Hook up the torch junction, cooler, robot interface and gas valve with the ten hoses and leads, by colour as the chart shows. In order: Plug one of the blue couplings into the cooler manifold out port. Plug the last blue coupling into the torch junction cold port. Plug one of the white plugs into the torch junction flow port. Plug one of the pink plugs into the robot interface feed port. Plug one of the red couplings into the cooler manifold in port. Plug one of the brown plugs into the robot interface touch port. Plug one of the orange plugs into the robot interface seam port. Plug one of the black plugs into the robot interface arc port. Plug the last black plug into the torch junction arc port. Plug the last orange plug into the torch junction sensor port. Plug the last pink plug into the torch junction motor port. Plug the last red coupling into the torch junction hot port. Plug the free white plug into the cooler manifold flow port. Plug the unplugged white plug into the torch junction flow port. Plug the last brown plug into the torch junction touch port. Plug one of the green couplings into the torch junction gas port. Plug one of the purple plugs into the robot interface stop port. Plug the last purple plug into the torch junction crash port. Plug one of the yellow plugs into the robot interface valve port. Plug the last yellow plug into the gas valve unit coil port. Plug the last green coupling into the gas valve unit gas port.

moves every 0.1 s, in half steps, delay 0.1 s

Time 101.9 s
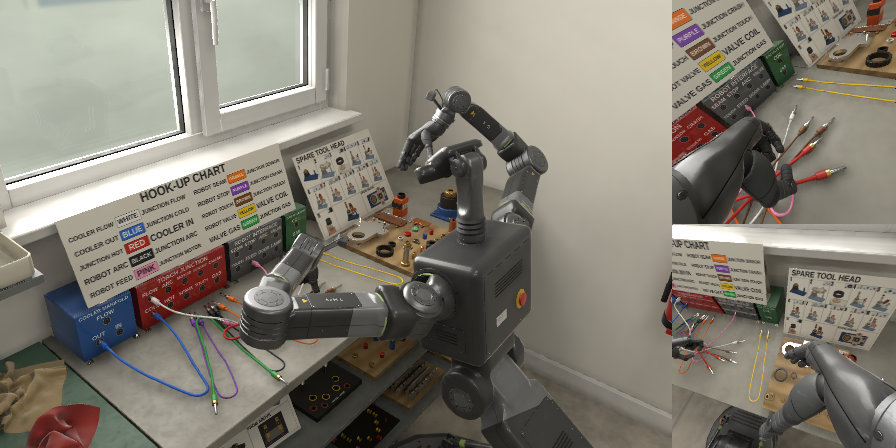C529 R566668646485579440430534563096t515488623i521606624m504606625r487607622l472604602e652670654 L491731573521597509540500409009t518470607i518436608m506456574r490460566l479461560e472677470

L508506490500512500500
L504502493
L501500496500502500500
hold
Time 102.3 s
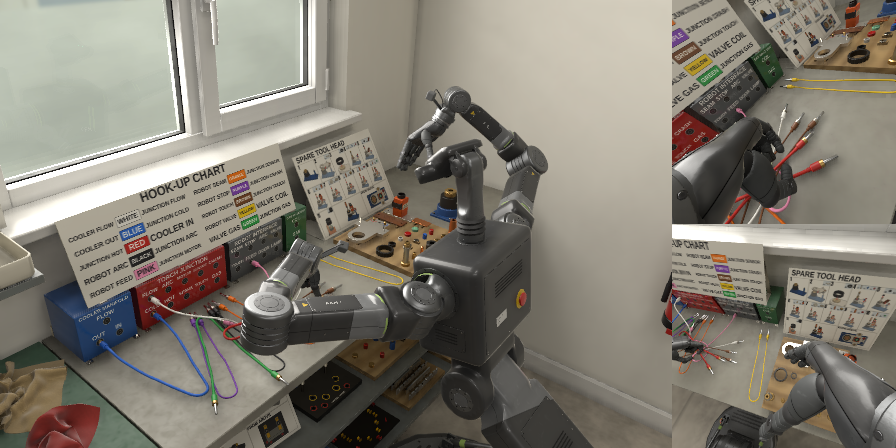C529 R566668646485579440430534563096t515488623i521606624m504606625r487607622l472604602e652670654 L493733571521597508533500406009t518470607i518436608m506456574r490460566l479461560e472679467

hold
hold
L506508499
L512520499
L518542500e495508512
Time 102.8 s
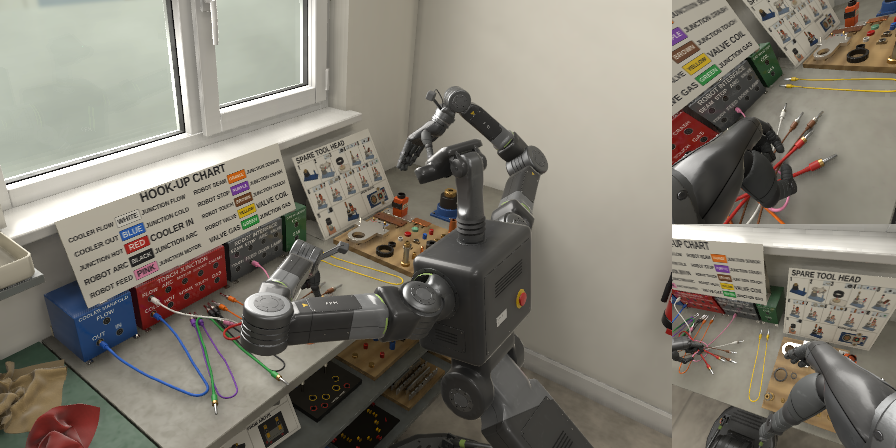C529 R566668646485579440430534563096t515488623i521606624m504606625r487607622l472604602e652670654 L493734571521597508533500406009t518470607i518436608m506456574r490460566l479461560e472679467

L522556499
L522558499
L518552498
L512542497
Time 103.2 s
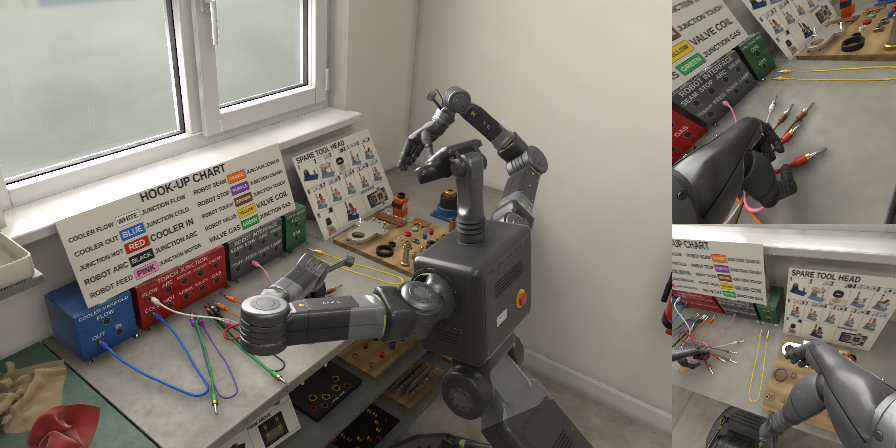C529 R566668646485579440430534563096t515488623i521606624m504606625r487607622l472604602e652670654 L497744571521597508533500406009t518470607i518436608m506456574r490460566l479461560e471682470

L505534497
L501524498
L500514500
L500506500
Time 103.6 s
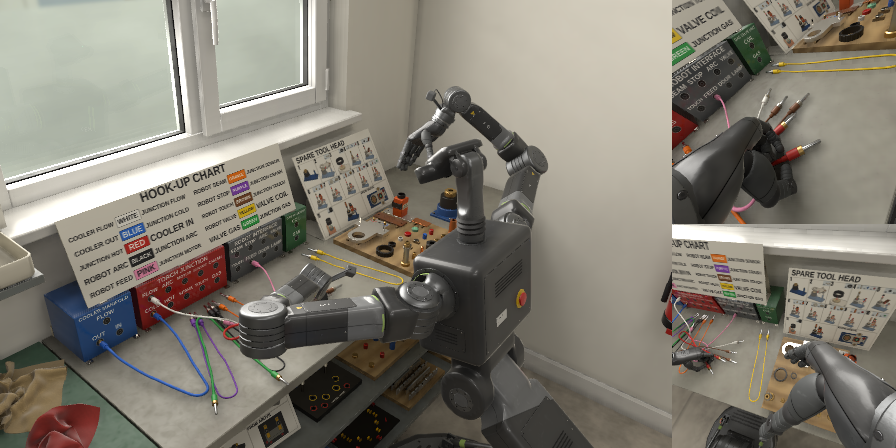C529 R566668646485579440430534563096t515488623i521606624m504606625r487607622l472604602e652670654 L498751571521597508533500406009t518470607i518436608m506456574r490460566l479461560e470686471

hold
hold
hold
hold
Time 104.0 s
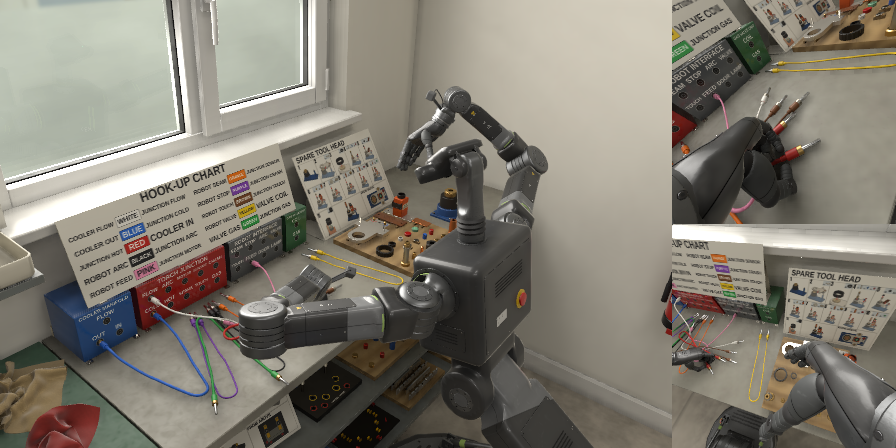C529 R566668646485579440430534563096t515488623i521606624m504606625r487607622l472604602e652670654 L498752571521597508533500406009t518470606i518436608m506456574r490460566l479461560e470686472

L500494498t500497500i500503500
L501492498t500496500i501505500
Lt500496500
L501496498t500497500i501505500
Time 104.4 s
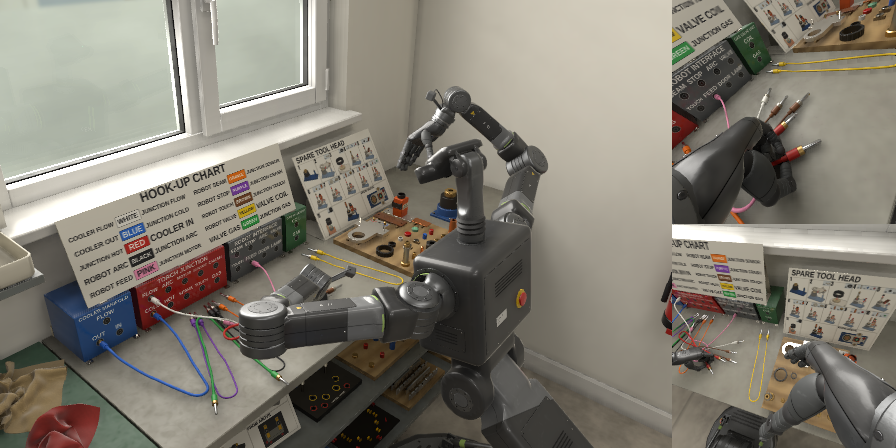C529 R566668646485579440430534563096t515488623i521606624m504606625r487607622l472604602e652670654 L498751571521597508533500406004t518467607i518440608m507456574r490460566l479461560e470686472

Lt500498500i500505500
Lt500498500i500505500
Lt500498500i500505500
Lt500502499i500501499
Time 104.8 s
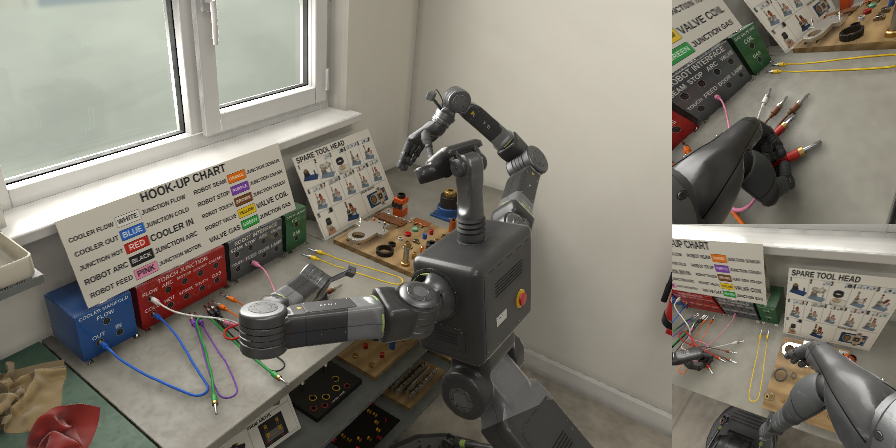C529 R566668646485579440430534563096t515488623i521606624m504606625r487607622l472604602e652670654 L498751571521597508533500406000t517465607i519444608m507456574r490460566l479461560e470686471

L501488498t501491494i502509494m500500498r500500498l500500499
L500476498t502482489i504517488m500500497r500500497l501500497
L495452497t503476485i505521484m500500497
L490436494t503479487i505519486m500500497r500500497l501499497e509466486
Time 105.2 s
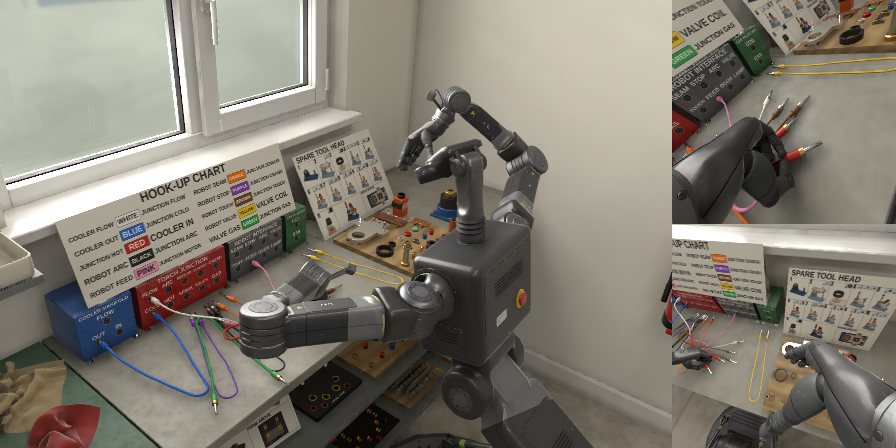C529 R566668646485579440430534563096t515488623i521606624m504606625r487607622l472604602e652670654 L498748571521597508533500406000t518464606i519447607m507456572r490460564l479461558e470685471

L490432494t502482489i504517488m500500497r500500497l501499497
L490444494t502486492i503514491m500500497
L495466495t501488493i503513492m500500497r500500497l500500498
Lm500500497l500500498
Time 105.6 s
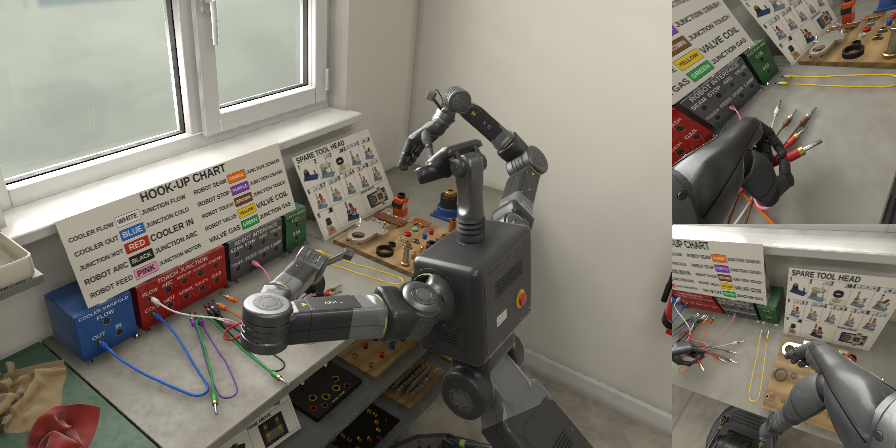C529 R566668646485579440430534563096t515488623i521606624m504606625r487607622l472604602e652671654 L496737570521597508533500406000t518463606i519447608m507456569r490460561l479460555e472680468

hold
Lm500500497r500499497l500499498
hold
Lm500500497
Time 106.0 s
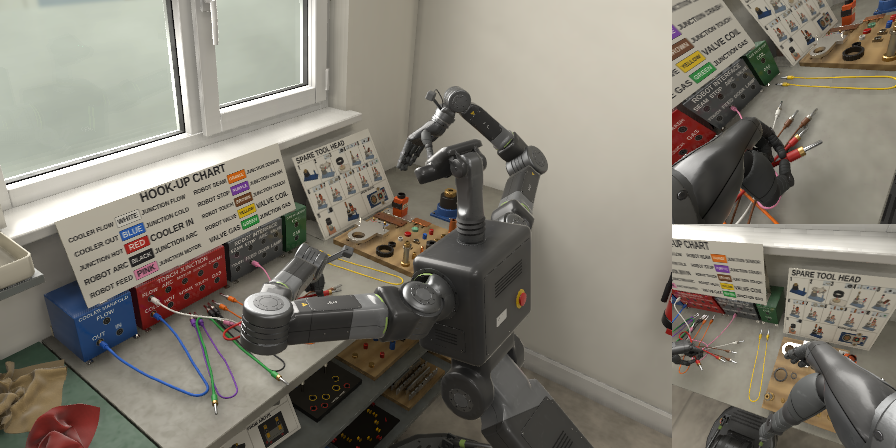C529 R566668646485579440430534563096t515488623i521606624m504606625r487607622l472604602e652671654 L496736570521597508533500406000t518463606i519447608m507456565r490460558l479460552e472679468

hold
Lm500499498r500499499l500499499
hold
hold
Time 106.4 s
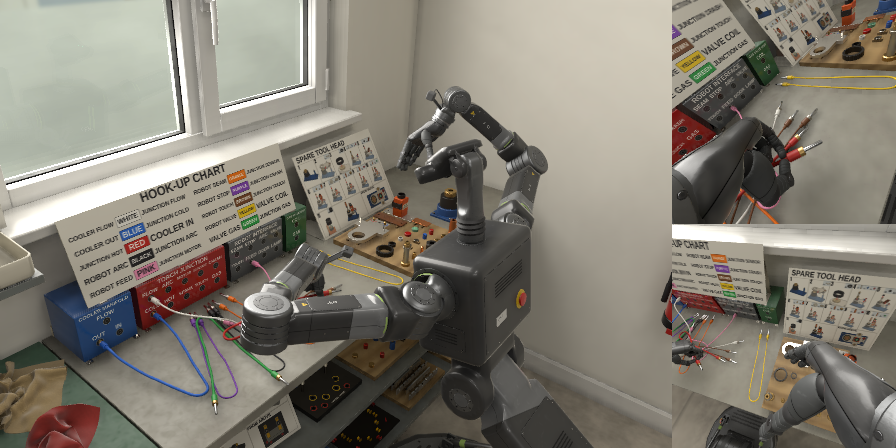C529 R566668646485579440430534563096t515488623i521606624m504606625r487607622l472604602e652671654 L496736570521597508533500406000t518463606i519447608m507455563r490459557l478459551e472679468

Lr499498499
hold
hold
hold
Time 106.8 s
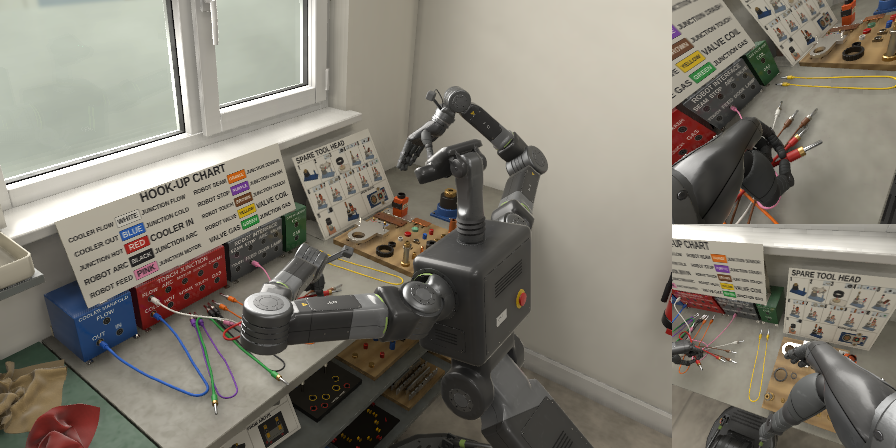C529 R566668646485579440430534563096t515488623i521606624m504606625r487607622l472604602e652671654 L496736570521597508533500406000t518463606i519447608m507455562r490457556l478458551e472679468

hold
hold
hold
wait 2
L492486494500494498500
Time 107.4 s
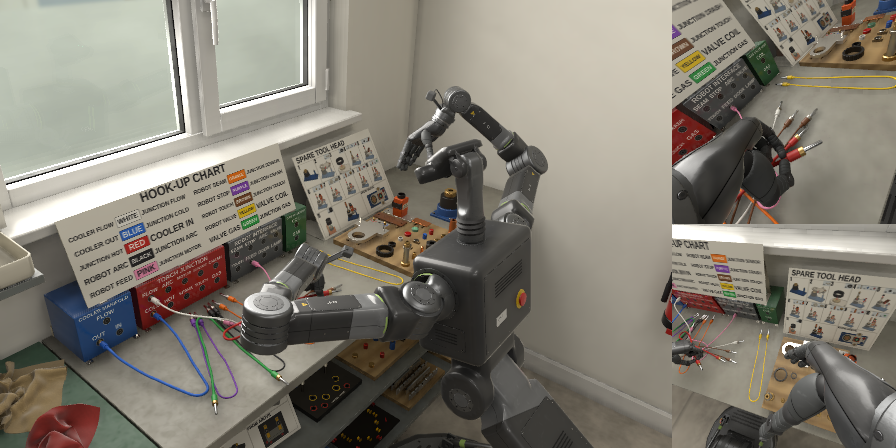C529 R566668646485579440430534563096t515488623i521606624m504606625r487607622l472604602e652671654 L496736570521597508533500406000t518463606i519447608m507455562r490457556l478458551e472679468

L484472485501488496500
L469450474502478493500
L458434463506470490500
L446412453507460488500
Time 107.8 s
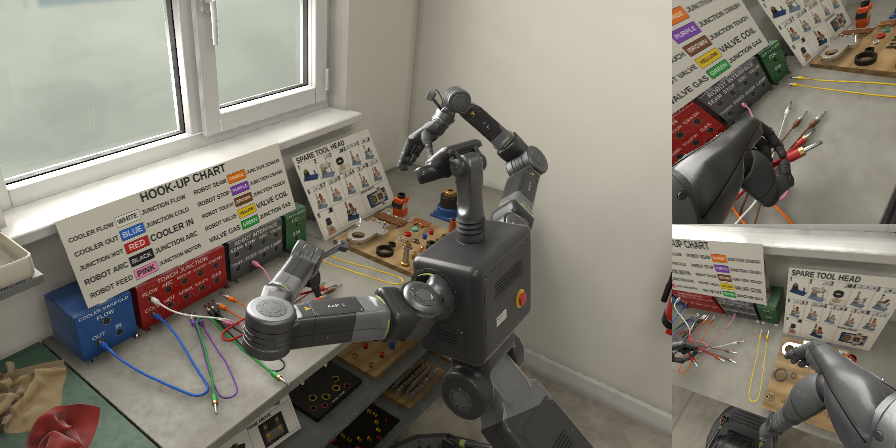C529 R566668646485579440430534563096t515488623i521606624m504606625r487607622l472604602e652671654 L492730568524597511542500409000t518463606i519447608m507455562r490457556l478458551e474679464

L438400447509454486500
L433396444509452487500t502486492i503514491
L428400441509452487500t502483490i504516489
L423410438510452489500t502481487i504518486
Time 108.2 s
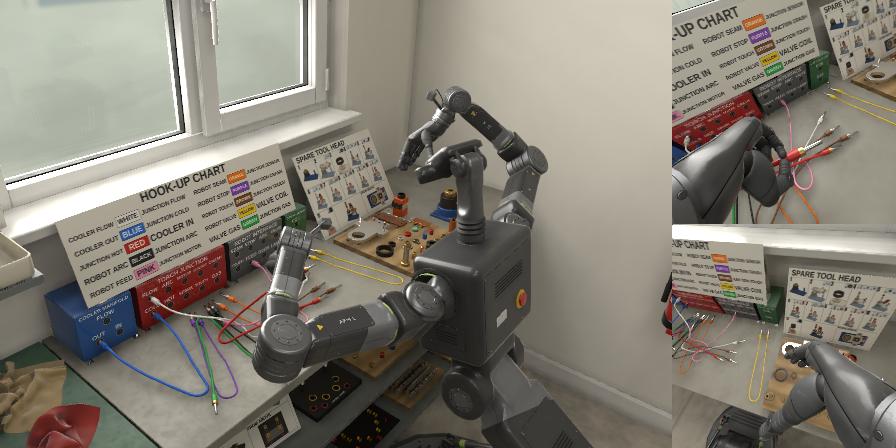C529 R566668646485579440430534563096t515488623i521606624m504606625r487607622l472604602e652671654 L479711558526593525568501427000t518463606i519447608m507455562r490457556l478458551e481680451

L417420436508450492500t503478485i505520484
L407436432505450497500t504476483i506522481
L399450430502450500500t504474481i506524479
L394462427500450500500
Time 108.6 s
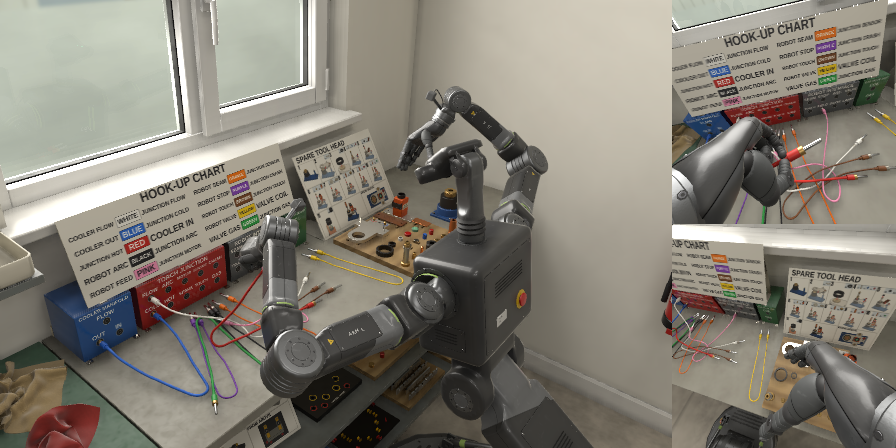C529 R566668646485579440430534563096t515488623i521606624m504606625r487607622l472604602e652671654 L462696546520590538588500453000t518463606i519447608m507455562r490457556l478458551e486683444

L392474429500452500500e510502491
L391492432500450500500e509500494
L390512438498450500500
L392532444498450500500
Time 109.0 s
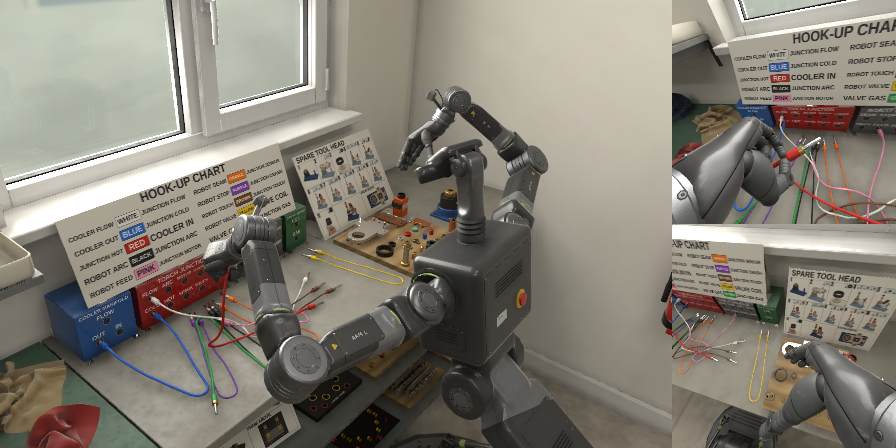C529 R566668646485579441430534563096t515488623i521606624m504606625r487607622l472604602e652670654 L440693532507590543599499485000t518462606i519447609m507455562r490457556l478458551e488684441

L393548448499452502500
L396558453499450502500
L402564460494450501500
L415566473490448500500
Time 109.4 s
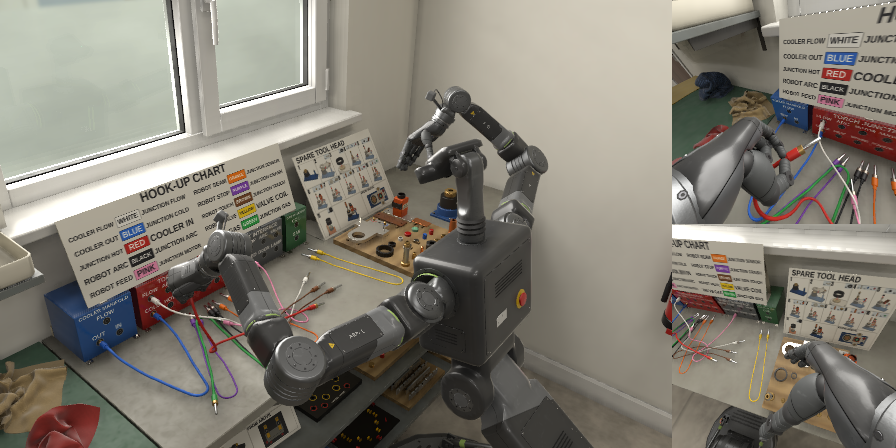C529 R566668646485579441430534563096t515488623i521606624m504606625r487607622l472604602e652670654 L419702522493590543598499518000t518462606i519447609m507455562r490457556l478458551e487685442

L428568484487446497500e465478550
L444570497482446494500e458472566
L454572505480448493500e455470577
L462578505481452490500
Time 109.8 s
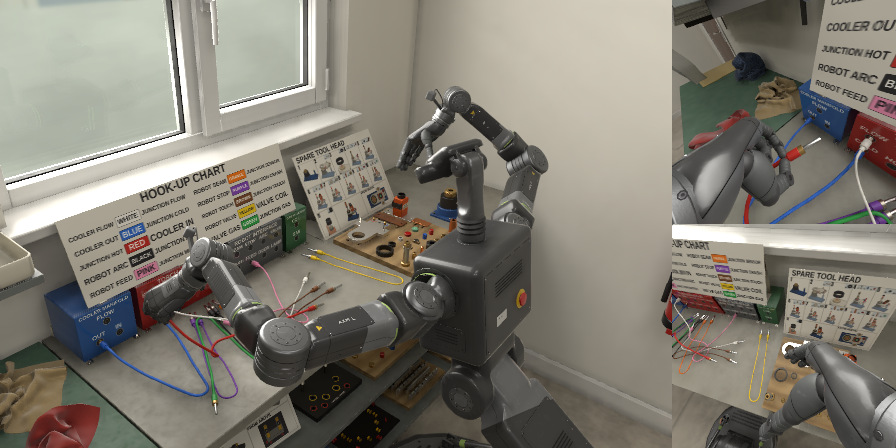C529 R566668646485579441430534563096t515488623i521606624m504606625r487607622l472604602e652670654 L405715518483594530586499551000t518462606i519447609m507455562r490457556l478458551e481681450

L464582503486458491500
L468584497490468494500
L468582495495476497500t503477484i505522482
L465574500498482499500t502481488i504519486
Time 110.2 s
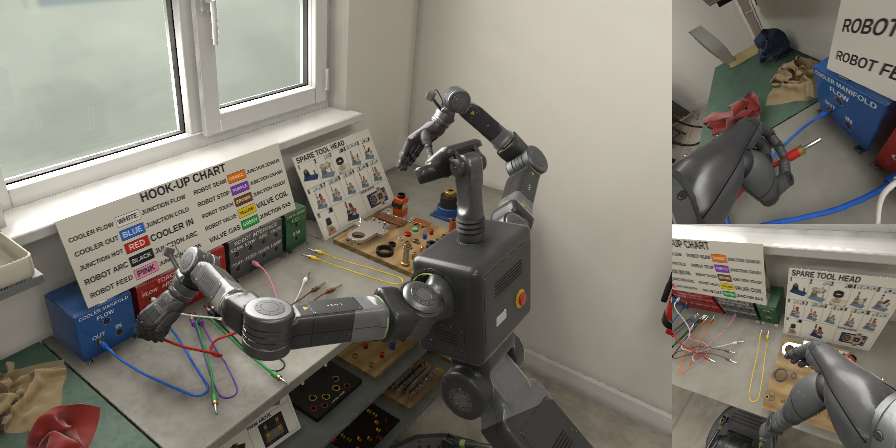C529 R566668646485579440430534563096t515488623i521606624m504606625r487607622l472604602e652670654 L399730518483597518571500570000t518462606i519447609m507455562r490457556l478458551e473680464

L461562507500488500500t502485491i504516489m500499499r500499499l500500499
L460542520500494502500t502483489i504517487
L460522524t503480487i505520485m499500500
L471508523t503478485i505521483m500501501l500500501
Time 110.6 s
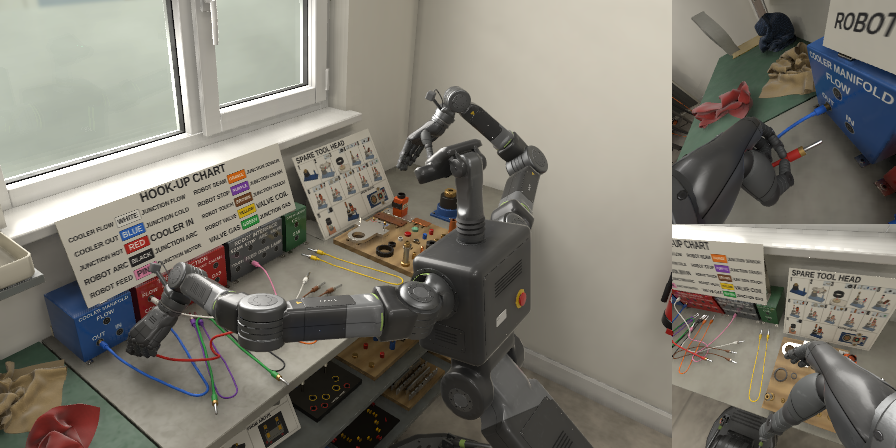C529 R566668646485579441430534563096t515488623i521606624m504606625r487607622l472604602e652670654 L390743520482597516564500577000t518463607i519447609m507454561r490456555l478458550e470683474

L481500515t504476482i506523480r500500501
L490498509t503479486i505520484
L495496503t502483490i504517488m500499499r500500499l500499499
Lt502487492i503514491
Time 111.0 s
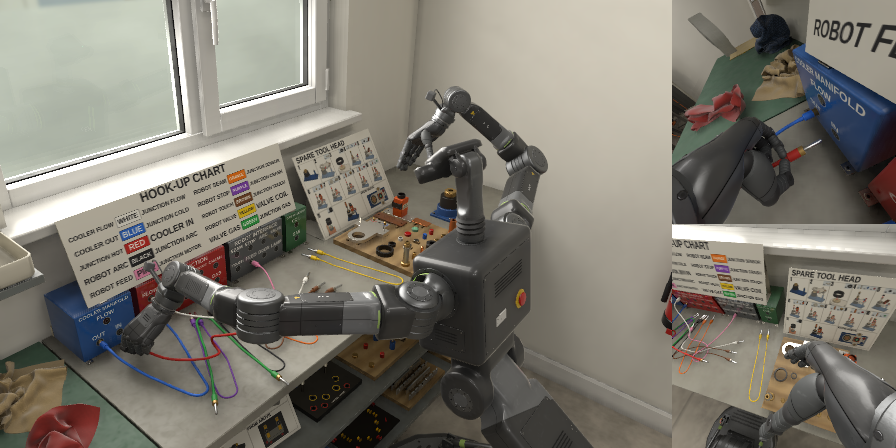C529 R566668646485579441430534563096t515488623i521606624m504606625r487607622l472604602e652670654 L386744523481597516564500577000t518462607i519447609m507455562r490456556l478458551e468684481

Lr500500499l501500500
L502498500500498500500
hold
Lm500501501r500500501
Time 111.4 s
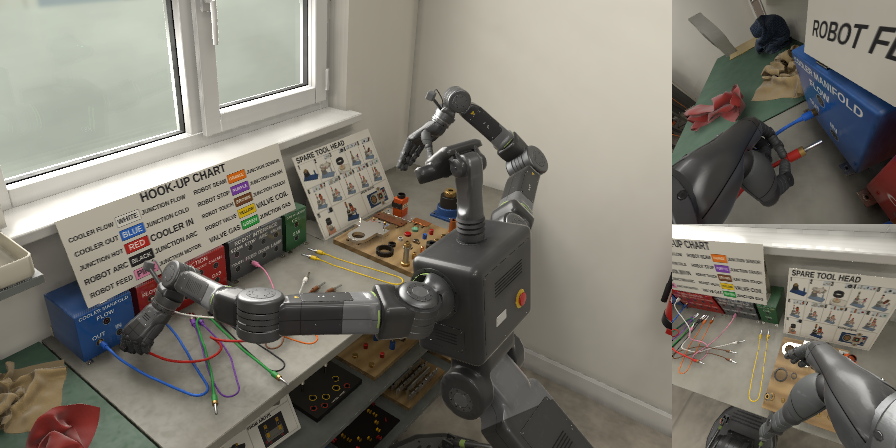C529 R566668646485579440430534563096t515488623i521606624m504606625r487607622l472604602e652670654 L386744523481597515564500577000t518463607i519447609m507454561r490456555l478458550e468684481

hold
hold
hold
hold
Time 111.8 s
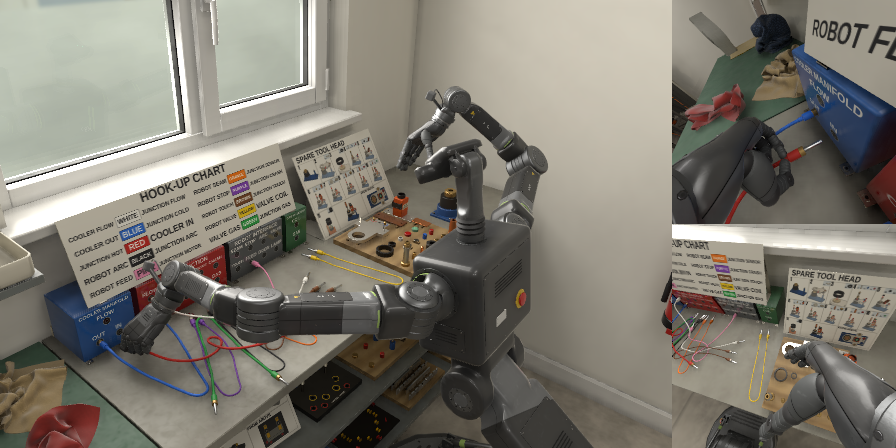C529 R566668646485579440430534563096t515488623i521606624m504606625r487607622l472604602e652670654 L386744524481597515563500577000t518463607i519447609m507455562r490456556l478458551e468684481

hold
hold
hold
hold
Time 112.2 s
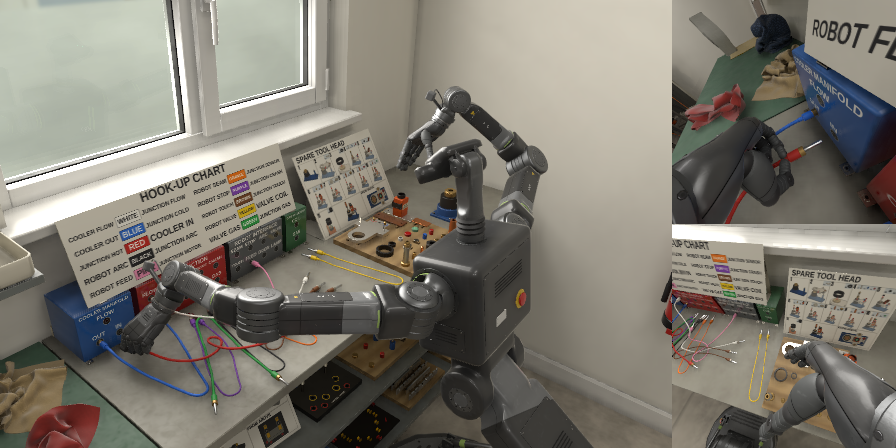C529 R566668646485579440430534563096t515488623i521606624m504606625r487607622l472604602e652670654 L386744523481597515563500577000t518463607i519447609m507455562r490456556l478458551e468684481

hold
hold
L499496502500502500500
L493496506
L488496509
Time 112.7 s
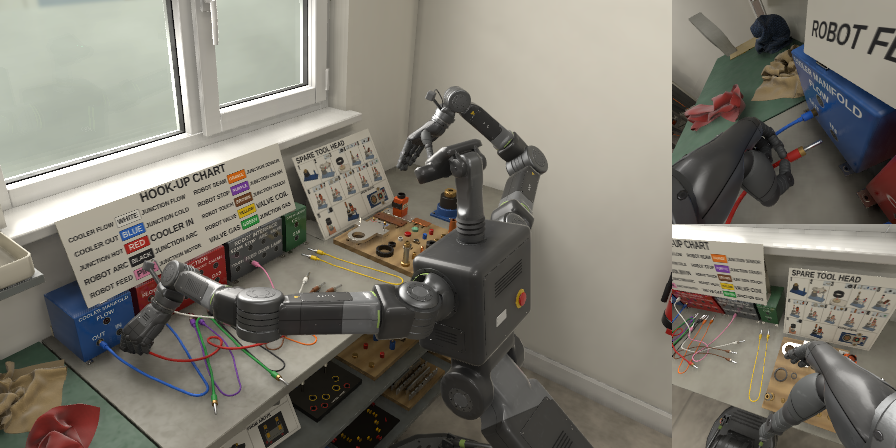C529 R566668646485579440430534563096t515488623i521606624m504606625r487607622l472604602e652670654 L385744524482597516564500577000t518463607i519447609m507455562r490456556l478458551e468684482

L484496512500502500500
L484496512
L488496511
L490498509
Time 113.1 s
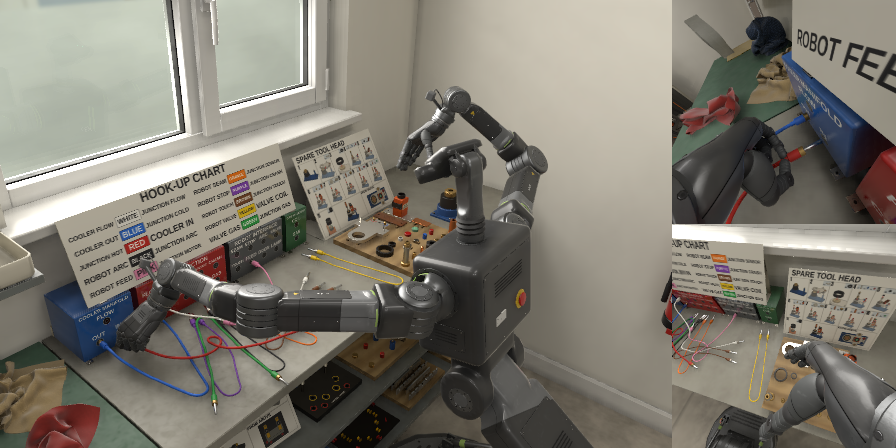C529 R566668646485579440430534563096t515488623i521606624m504606625r487607622l472604602e652670654 L382744526482597516565500576000t518463607i519447609m507455562r490456556l478458551e467685486

L492498508
L491498506
L493496506
hold
